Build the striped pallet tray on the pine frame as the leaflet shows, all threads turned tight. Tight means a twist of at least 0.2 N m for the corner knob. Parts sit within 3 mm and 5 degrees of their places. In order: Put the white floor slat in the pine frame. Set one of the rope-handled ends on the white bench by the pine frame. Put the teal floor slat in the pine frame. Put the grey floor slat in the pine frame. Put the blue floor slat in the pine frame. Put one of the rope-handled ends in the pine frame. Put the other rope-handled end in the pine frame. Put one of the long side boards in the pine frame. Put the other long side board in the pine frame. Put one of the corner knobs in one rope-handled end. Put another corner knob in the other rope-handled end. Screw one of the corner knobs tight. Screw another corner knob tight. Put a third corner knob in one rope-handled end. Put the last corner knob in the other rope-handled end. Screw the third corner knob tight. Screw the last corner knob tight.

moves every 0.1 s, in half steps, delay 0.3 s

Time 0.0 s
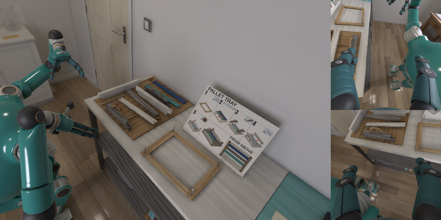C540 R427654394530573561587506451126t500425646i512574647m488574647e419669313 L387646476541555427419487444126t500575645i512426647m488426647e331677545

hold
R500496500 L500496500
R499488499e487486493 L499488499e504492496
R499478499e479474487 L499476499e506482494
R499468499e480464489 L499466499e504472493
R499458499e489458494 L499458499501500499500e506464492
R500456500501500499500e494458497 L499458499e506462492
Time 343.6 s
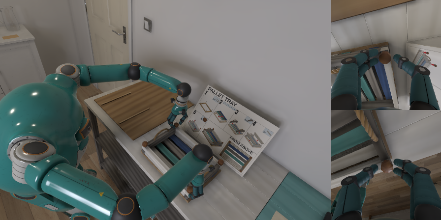C540 R546692351500600500549500413034t500474645i512525647m488525647e489639305 L537692446500600500583500556033t500526646i512475646m488475646e474638485

R501500499500392503500 L500500500500394500500
R500498497501394501500 L499498499501394499500
R499498499501394501500 L499500499501394499500
R500500497499402501500 L497500500500402500500
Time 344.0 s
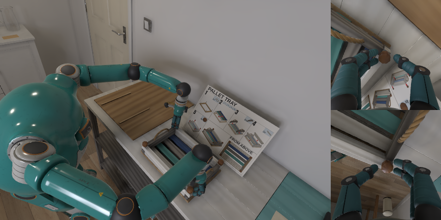C540 R546692351500600500597500476034t500474645i512525647m488525647e488638305 L537692446500600500517500598033t500526646i512475646m488475646e473639486

R501500499499438501500 L499500501500438500500
R501500501500478500500
hold
hold
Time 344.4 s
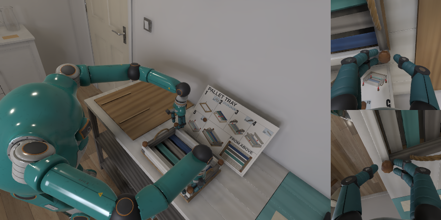C540 R546692351500600500588500548034t500474645i512525647m488525647e488638304 L536692446500600500446500584033t500526646i512475646m488475646e473639486

Rt500503501i500495500m500495500 L501500499t500495500i500503501m500503501
Rt500504501m500494500 Li500504501m500504501
Rt500505500i500495500m500494500 L501500499t500494500i500505500
R500500503t500506500i500495500m500494500 Lt500494500i500506500m500505500
Rt500506500i500495500m500497500 Lt500495500i500506500m500506500
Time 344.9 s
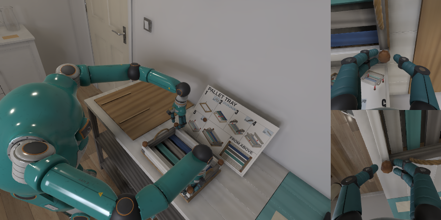C540 R546692351500600500586500551033t500474645i512524647m488524647e488638304 L537692446500600500443500582032t500525646i512475646m488475646e473639486

R500500500500502500500t500506500i500495500m500499500 Lt500494500i500506500m500506500
Rt500500499i500495500m500500499 Lt500500499i500501500m500506500
R500500500500508500500t500504498i500497499m500495498 L500500500500508500500t500495498i500504498m500503498
R499500501500544500500t500509496i500494497m500490497 L500502500499546501500t500490496i500509497m500507497
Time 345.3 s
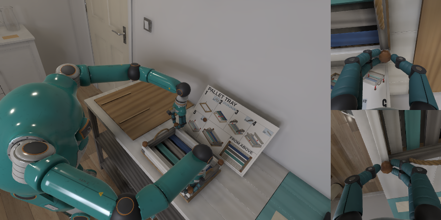C540 R546692351500600500586500551021t500480646i512518647m488519647e488638305 L537692446500600500444500583021t500519646i512481647m488481647e473639486

R499500501500584500500t500513496i500492497m500489497 L501502501499584501500t500485494i500512496m500509496
R499500501501604499500m500489497 L501500501500602500500t500488496i500510497m500508498
R499500501500608497500i500492497m500488496 L500500500500606500500m500508497
R500500500499610499500 L501500499500608500500
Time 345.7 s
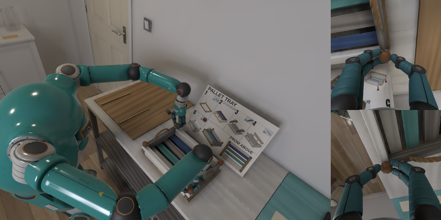C540 R546692351500600500593500538019t500481645i512516647m488519647e488638305 L537692446500600500457500590019t500518646i512482647m488483647e473639486

R500500500500608500500t500512495i500490496m500486495 L501500499500608500500t500488495i500511496m500509496
R500500500501610499500t500514495i500489496m500485495 L500500500500608500500t500487495m500510497
R500500500500608497500t500514494 L500500500499608501500t500485494i500513495m500511496
R500500500499610499500i500489496 L500500500499608501500
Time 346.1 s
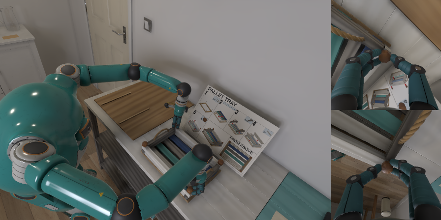C540 R546692352500600500591500459018t500483645i512516647m488519647e489638305 L537692446500600500534500594018t500517645i512482647m488483647e474639486

R500500500500610500500 L500500500500606500500
R500500500501610499500 L500500500500608500500
R500500500500608497500 L500500500500608500500
R501500499499608499500 L499500499499608501500
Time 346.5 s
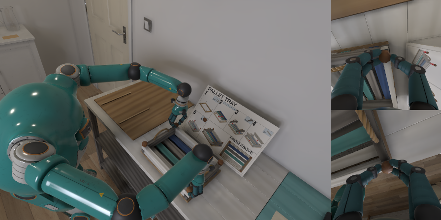C540 R546692352500600500532500405017t500483645i512516646m488519647e489639305 L537692446500600500592500540017t500517645i512482647m488483646e474638485

R500500500500610500500e501494501 L497500500499608501500
R500500500500608500500 L497500500499608501500
R500500500499608499500 L499500501500608500500
R501500501499608499500 L499500501499608499500
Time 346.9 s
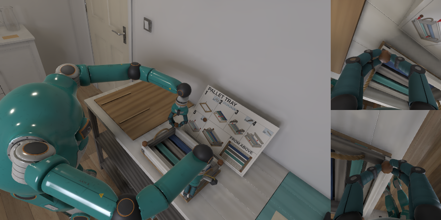C540 R546692351500600500451500413017t500483645i512516646m488519647e489640305 L537692445500600500591500460017t500517645i512482647m488483646e474638485

R501500501500608497500 L499500501497606500500
R500500500500610497500 L499500499499606501500
R500500500501608499500 L499500499500608500500
R500500500501608499500 L499500499500608500500
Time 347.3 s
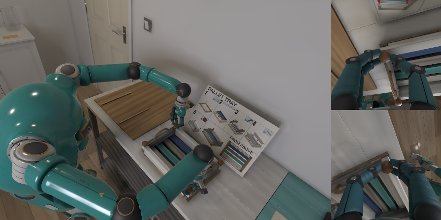C540 R546692351500600500403500477017t500483645i512516646m488519647e489639305 L537692445500600500533500405017t500517645i512482647m488483646e474637486

R500500500499610499500 L500500500499608501500
R503500500499610499500 L500500500499608501500
R503500500500608497500 L500500500499608499500
R500500500501608499500 L500500500499608499500
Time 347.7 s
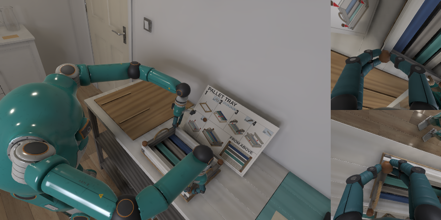C540 R546692351500600500417500556017t500483645i512516646m488519647e488640305 L536692445500600500454500411017t500517645i512482647m488483646e473637486

R499500499501608499500 L500500500499608501500
R499502499499610499500 L500500500499608501500
R499502499499602499500 L500500500500600500500
R500500500500564500500 L500502500500562500500
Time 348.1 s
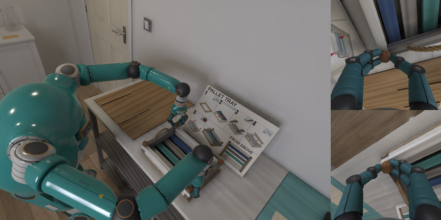C540 R546692351500600500485500599017t500483645i512516646m488518647e488641305 L536692446501600500404501473017t500517645i512482647m488483646e473637487

R501500499500522500500 L499500499500522500500
hold
hold
R500500497500498500500t500511496i500492497m500489496 L500500500501496501500t500489496i500510497m500509497
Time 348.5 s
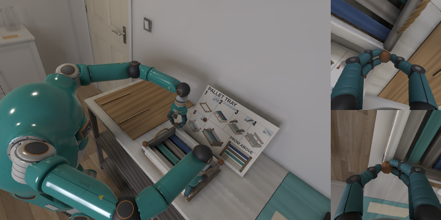C540 R546692351500600500551500586017t500483645i512516646m488518647e488642305 L536692446500600500408500539017t500517645i512482647m488483646e473637487

R500500497500494500500t500504499i500497499m500496499 L500500500501494501500t500496499i500503499m500503499
R500500497500488500500t500499500i500501500m500501500 L500500500500488500500t500501500i500499500m500499500
R500500497500476500500t500498500i500502500m500502500 L500500500500476500500t500502500i500498500m500498500
R501502499499442501500t500497500i500503500m500503500 L501502499500444500500t500503500i500497500m500497500
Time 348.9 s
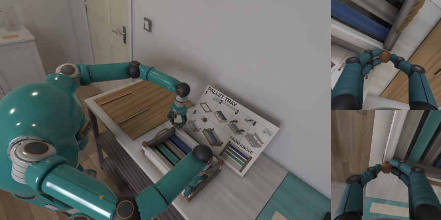C540 R546692351500600500552500585017t500483645i512516646m488518647e488642305 L536692446500600500408500540017t500517645i512482647m488483646e473637486

R503502500500410503500t500496500i500503500m500504500 L500502497500412500500t500504500i500496500m500496500
R501500501501396501500t500493500i500506500m500506500 L500500497500398500500t500508500i500494500m500494500
R501498501500394500500m500504500 L500498500501396499500t500506500i500496500
R501500501500394500500m500502499 L501500499501394499500m500497500
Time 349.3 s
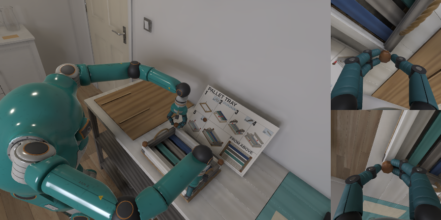C540 R546692350500600500530500595022t500481645i512519647m488521647e488641305 L536692446500600500402500518022t500520646i512480647m488480647e473637486

R500500503500392503500m500500499 L501500499501394499500
R501500501500392503500 L501500499500396500500
R501500501500394500500 L503500500500396500500
R500500503500394500500 L501502501500394500500
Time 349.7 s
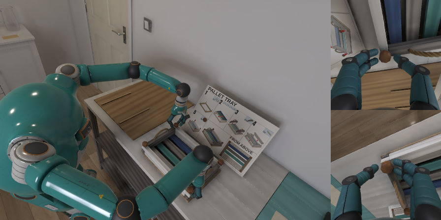C540 R546692351500600500453500588034t500474646i512525647m488526647e488641305 L536692445500600500418500443034t500526646i512475647m488475647e473637486

R500500503499392501500 L500500500501394499500
R500500503500392503500 L503500500503394500500
R500500500501394501500 L503500500500394500500
R500500500501392501500 L503500500500394500500
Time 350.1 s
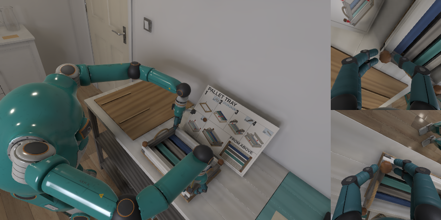C540 R547692351500600500403500526034t500474646i512525647m488525646e489640305 L537693445500600500484500401034t500527646i512475647m488475647e474637486

R499500501499394501500 L501500501501396499500
R499500501500392500500 L501500501501396499500
R499500501501392501500 L500500503500396500500
R499500501500394503500 L500500500500396500500
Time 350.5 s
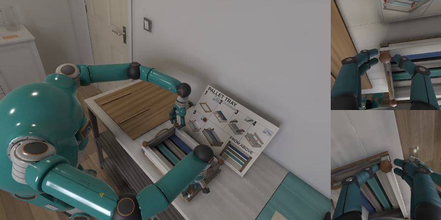C540 R547692351500600500415500447034t500474646i512525647m488525646e489639305 L537692445500600500560500420034t500527646i512475647m488475647e474638485

R499500501500394500500 L500500500501394501500
R500500500500392500500 L499500501501394501500
R499500499500392503500 L499500501500394500500
R497500500500394503500 L500500503501396499500
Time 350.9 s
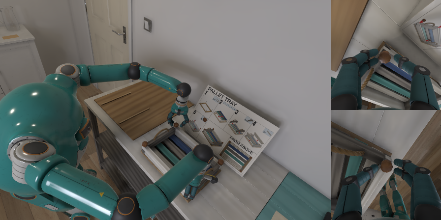C540 R546692352499600500480500402034t500474646i512525647m488525646e489639306 L537692446500600500599500486034t500527646i512475647m488475647e474638486

R497500500500392500500 L500500503501396499500
R499500499500394500500 L497500500500396500500
R500500497500394503500 L497502500500394500500e500512500
R501500499500394503500 L500500500500394500500
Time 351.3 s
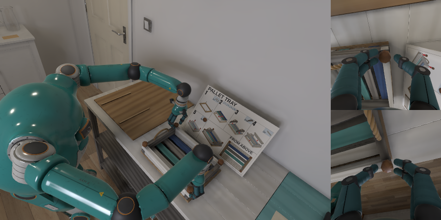C540 R546692352500600500558500419034t500474646i512525647m488525646e489639305 L537692446500600500578500562034t500527646i512475647m488475647e474638486

R500500500501392501500 L500500500500396500500
R500500500501392501500 L499500501501396501500
R501500499499402501500 L499500499503402500500
R501500499500438500500 L500500500501438499500
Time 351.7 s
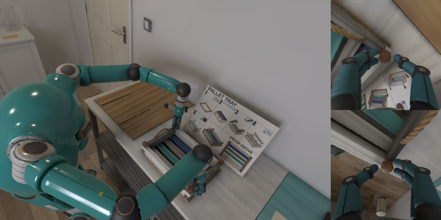C540 R546692351500600500599500486034t500474646i512525647m488525646e488638305 L537692446500600500510500600034t500527646i512475647m488475647e473640486

R500500500500478500500
hold
hold
Rt500504500i500495500m500496500 Lt500495500i500505500m500505500
